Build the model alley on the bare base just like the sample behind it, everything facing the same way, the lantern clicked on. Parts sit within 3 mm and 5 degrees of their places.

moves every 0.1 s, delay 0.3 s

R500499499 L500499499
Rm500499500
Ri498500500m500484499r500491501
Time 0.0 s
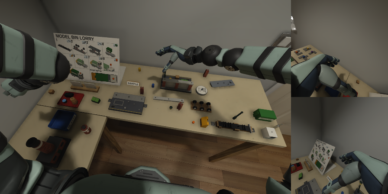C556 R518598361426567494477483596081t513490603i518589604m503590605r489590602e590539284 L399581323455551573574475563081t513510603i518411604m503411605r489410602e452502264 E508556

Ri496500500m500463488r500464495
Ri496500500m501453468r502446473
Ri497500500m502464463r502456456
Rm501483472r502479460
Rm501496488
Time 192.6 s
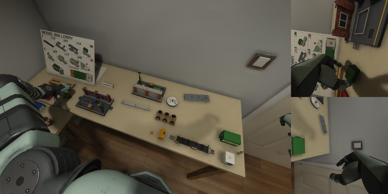C555 R631615294547588504492500600015t513520605i513559605m505536563r491534555e591513235 L372668378460588524449500414030t512490605i513431605m506463562r492466555e401573307 E521555

L495516497t500494500i500505500
L500514499t500495500i500505500
L501508499t500495500i500505500
Lt500495500i500505500
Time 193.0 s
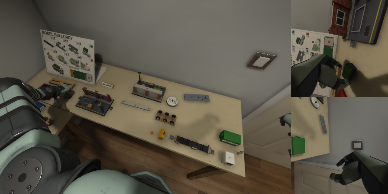C555 R631615294547588504492500600015t513520605i513559605m505536563r491534555e591513235 L370673377460588523450500414022t512484605i513436605m506463562r492466555e401579307 E521555

Lt500495499i500505500
L501498498t500494499i500505500
Lt500495500i500505500
Lt500499500i500502500
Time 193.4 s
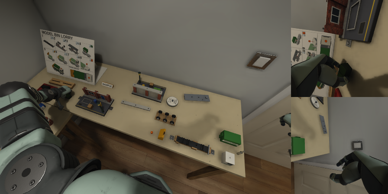C555 R631615294547588504492500600015t513520605i513559605m505536563r491534555e591513235 L370675377460588524450500414014t513479605i513441605m506463562r492466555e402581307 E521555

Lt501494498i501507498m500500499r500500499
Lt501488496i502512496m500500497r500500497
Lt501486496i502514496
Lt501486496m500500497
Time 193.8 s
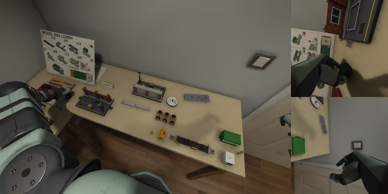C555 R631615294547588504492500600015t513520605i513559605m505536563r491534555e591513235 L370675377460588524450500414011t513477604i513444605m506463562r492466555e402581307 E521555

Lm500500497r500500498
Lr500500498
Lm500500497r500500498
hold
L501497499m500500498r500500498
L500488499m500500498
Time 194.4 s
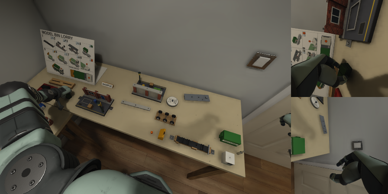C555 R631615294547588504492500600015t513520605i513559605m505536563r491534555e591513235 L370675377460588524450500414010t513477604i513444605m506463556r492466551e402581307 E521555

L501478499
L508471497501499500500m500499498r500499498
L518471493500498500500
L531475489500496500500
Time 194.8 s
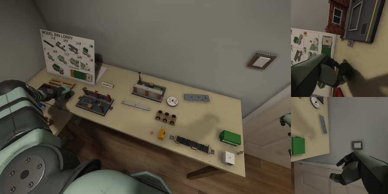C555 R631615294547588504492500600015t513520605i513559605m505536563r491534555e591513235 L370671377460588524450500414010t513476604i513444605m506463554r492466549e401577306 E521555

L542480487500494500500
L548486486500494500500r500499499e514466504
L550492486500494500500e514476505
L550498485500494499500e514485507
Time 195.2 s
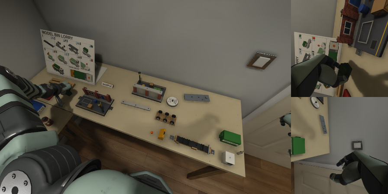C555 R631615294547588504492500600015t513520605i513559605m505536563r491534555e591513235 L384661373459589521455501411011t513476604i513444605m506462553r492465547e403560307 E521555

L546503487499495499500e514492509
L534510489499496500500
L522514493
L511516496500499499500
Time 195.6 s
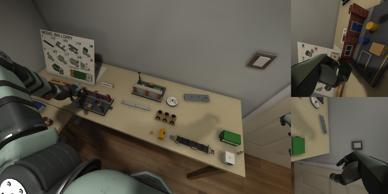C555 R631615294547588504492500600015t513520605i513559605m505536563r491534555e591513235 L404661368458589518462500408011t513476604i513444605m506462553r492464547e408552309 E521555

L503515499
L500513499
L500510499
L501506498
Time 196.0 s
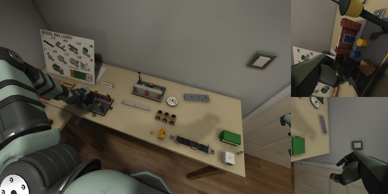C555 R631615294547588504492500600015t513520605i513559605m505536563r491534555e591513235 L408667367458589517463500407011t513476604i513444605m506462553r492464547e410556312 E521555

L500502499
hold
L500499499
hold
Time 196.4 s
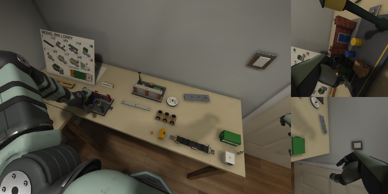C555 R631615294547588504492500600015t513520605i513559605m505536563r491534555e591513235 L407670367458589517463500407011t513476604i513444605m506462553r492464547e410559313 E521555

L500500499
hold
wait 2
L498499498500500501500
L496499498
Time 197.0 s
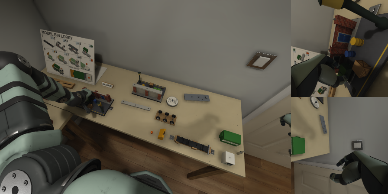C555 R631615294547588504492500600015t513520605i513559605m505536563r491534555e591513235 L407670367458589517463500407011t513476604i513444605m506462553r492464547e410560313 E521555

L497500498
hold
L500501498
L500500499
hold
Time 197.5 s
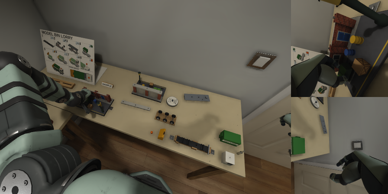C555 R631615294547588504492500600015t513520605i513559605m505536563r491534555e591513235 L406671367457589517463500407011t513476604i513444605m506462553r492464547e410560313 E521555

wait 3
L500500499
L500500499501501499500
L500501499
L500502499500500500500
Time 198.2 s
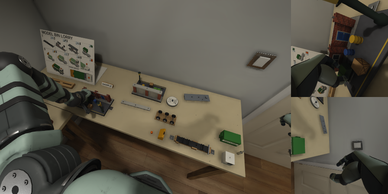C555 R631615294547588504492500600015t513520605i513559605m505536563r491534555e591513235 L406671367457589517463500407011t513476604i513444605m506462553r492464547e410560313 E521555

L500503499
L501503499
hold
L500499499
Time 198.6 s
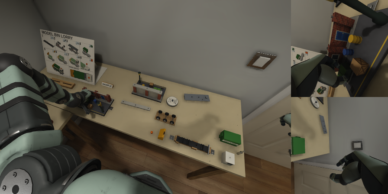C555 R631615294547588504492500600015t513520605i513559605m505536563r491534555e591513235 L406672367458589517463500407011t513476604i513444605m506462553r492464547e410561314 E521555

L500499499
hold
hold
hold
Lt503487497r500499500
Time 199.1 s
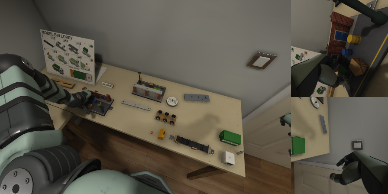C555 R631615294547588504492500600015t513520605i513559605m505536563r491534555e591513235 L406672367458589517463500407011t512476604i513444605m506462553r492464547e410562314 E521555

Lt502488497i501512496
L500498499t501494499i501506499
Lt499500500i500499500r500501500
Lt499500500
L500498498t499501500i500499500
hold
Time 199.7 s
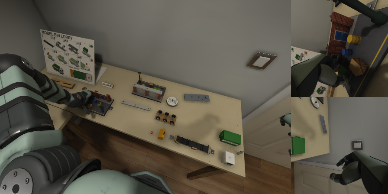C555 R631615294547588504492500600015t513520605i513559605m505536563r491534555e591513235 L406672367458589517463500407012t513477604i513444605m506462553r492463547e410562314 E521555

Lt500502500i500498500
Lt500506500i500494500m500500501r500500501
Li500495500m500501504r500501504
Lm500500505r500500506
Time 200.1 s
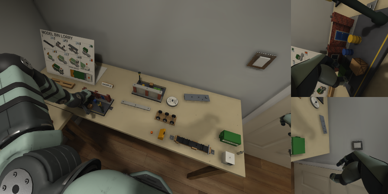C555 R631615294547588504492500600015t513520605i513559605m505536563r491534555e591513235 L406672367458589517463500407014t512479605i513442605m506462553r492465547e410561314 E521555

Lm500500505
Lm500500505r500501505
L500500499
Lm500501503
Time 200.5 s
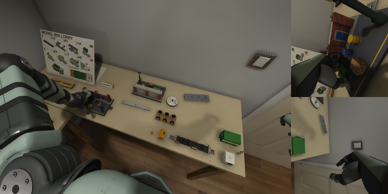C555 R631615294547588504492500600015t513520605i513559605m505536563r491534555e591513235 L406672367458589517463500407022t512484605i513437605m506462557r492465551e410561314 E521555

Lr500500501
hold
hold
L500489499
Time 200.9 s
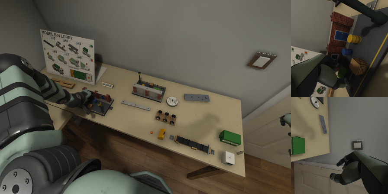C555 R631615294547588504492500600015t513520605i513559605m505536563r491534555e591513235 L406672367458589517463500407022t512484605i513437605m506463562r492466555e410562314 E521555

L500479499
L500472499
L500472498
L500474498
L500479499
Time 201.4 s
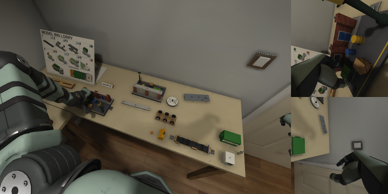C555 R631615294547588504492500600015t513520605i513559605m505536563r491534555e591513235 L406666367458589517463500407022t512484605i513437605m506464562r492466555e410555312 E521555

L500487499
hold
hold
hold
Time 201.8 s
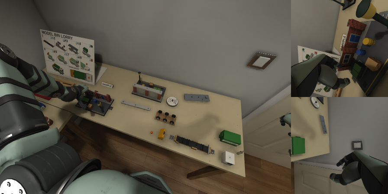C555 R631615294547588504492500600015t513520605i513559605m505536563r491534555e591513235 L406658367458589517463500407022t512484605i513437605m506464562r492466555e410548310 E521555

Lt500501500i500499500m500500501
L500499499t500506501i501492501m499499510
Lt500515501i504485501m498488530
Lt501522499i504479499m499469539
Lt501520498i505482498m500451532
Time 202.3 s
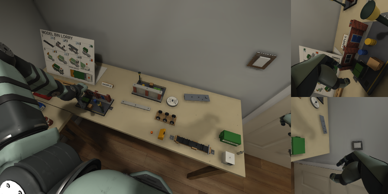C555 R631615294547588504492500600015t513520605i513559605m505536563r491534555e591513235 L406657367458589517463500407024t512486605i513435606m505464564r492466555e410548309 E521555

Li504489498m501463516
Lm501476502
Lm501489499
Lt500501500
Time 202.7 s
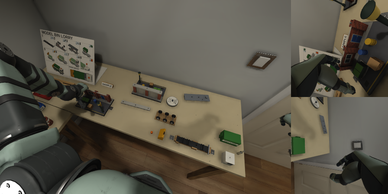C555 R631615294547588504492500600015t513520605i513559605m505536563r491534555e591513235 L406657367458589517463500407081t513509604i519411604m505419607r492466555e410548309 E521555

hold
L505496499500500499500t500497501i500503501m500505500e498499498
L513491500499499496500t500493501i500507501m500509500
L527487501497499493500t500490501i500510501m500512500
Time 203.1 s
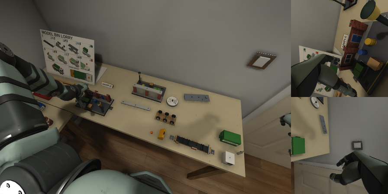C555 R631615294547588504492500600015t513520605i513559605m505536563r491534555e591513235 L406657367458589517463500407081t513511603i520411604m505411605r492466555e410548309 E521555

L540486502496498489500t500489500i500510500m500511500
L549489502495498487500t500490500i500510500m500511500
L553492501495498487500t500489500i500510500m500511500
L555496500495498487500t500494500i501509500m500505500
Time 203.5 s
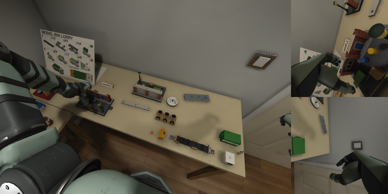C555 R631615294547588504492500600015t513520605i513559605m505536563r491534555e591513235 L419653368469594512465500406063t513499605i519423606m505424605r492466555e412544309 E521555

L555499500495498487500t500494500i501503500m500504500
L554504499496498488500t500499500i500499500m500501500
L554508498497498489500t500495500i500501500m500504500
L552514495497498490500t500499500m500501500
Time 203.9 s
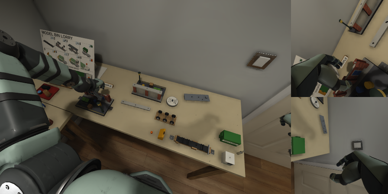C555 R631615294547588504492500600015t513520605i513559605m505536563r491534555e591513235 L439652368484599505467500406047t513491605i520432606m505432606r492466555e418542312 E521555

L548519494498499492500t500498500i500501500m500501500
L540520493499500495500i500501500m500499500
L530517492499500497500
L527512491e519514510
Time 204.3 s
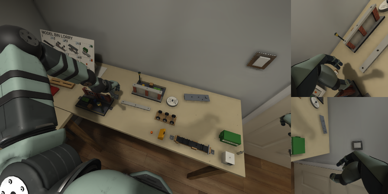C555 R631615294547588504492500600015t513520605i513559605m505536563r491534555e591513235 L461657366498600501470500405043t513488605i520432606m505434606r492466555e427547319 E521555

L531508489e523510509
L534508488501500500500e528510509
L532513489
L524517491
